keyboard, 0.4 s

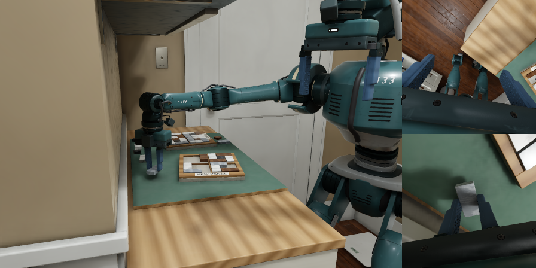R -155 343 904, 0 100 0, 93 0 -36, 28. L 248 62 552, 0 100 0, -64 0 77, 110. Base. Camera 398, 0 25 97, 100 1 0

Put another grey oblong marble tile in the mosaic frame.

R> d56 r12 w62 q13 x6
